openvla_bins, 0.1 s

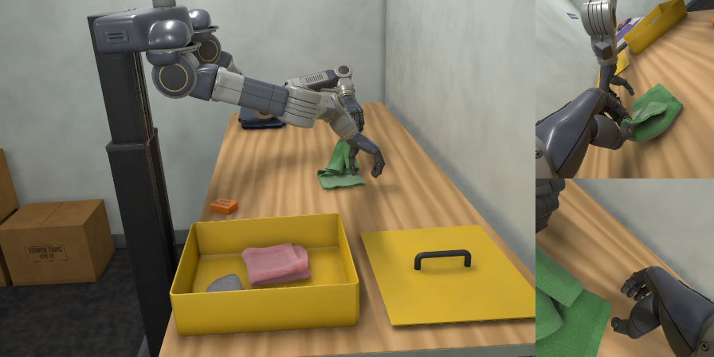R 302 -22 1551, 0 93 37, 100 -1 1, 46, tips 15 17 124, 21 78 125, 4 77 125, -13 77 122, -28 80 110. L 269 -143 1679, 8 99 14, 0 -14 99, 1, tips 18 -42 122, 21 -59 125, 4 -57 125, -12 -53 122, -27 -54 109. Base. Camera 639, -8 -92 -38

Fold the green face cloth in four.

129 130 134 127 126 128 122 128 128 128 128 128 128 128 128 128 128 128 128 128 128 128 128 128 128 128 128 128 0 128 128 128 128 128 128 128 128 128 128 128 128 128 128 128 128 128 128
